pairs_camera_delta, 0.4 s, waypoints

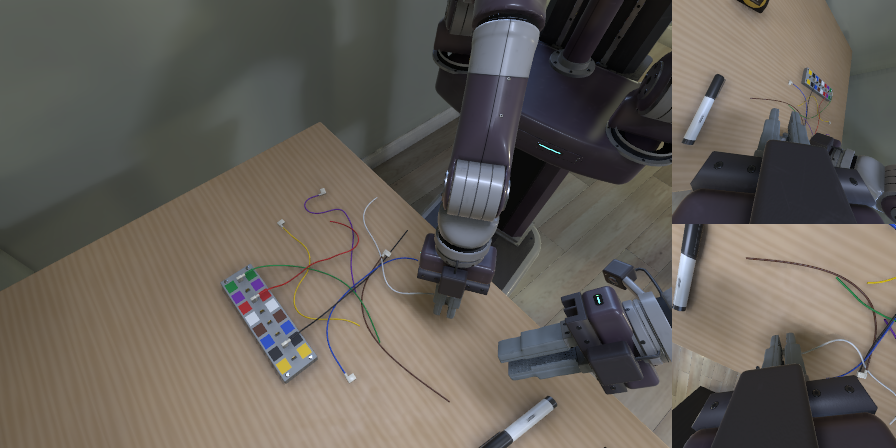R 169 126 605, 4 74 67, -94 -21 28, 9. L 209 158 458, -75 39 53, -54 -82 -16, 16. Camera 1423, -1 -54 -84

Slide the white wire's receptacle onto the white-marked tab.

R: position x=-33 y=-29 z=-5 rotation rx=-6.0 ry=+44.4 rz=+25.2 grip=-1 | L: position x=-11 y=-12 z=+7 rotation rx=+0.1 ry=+1.1 rz=+1.7
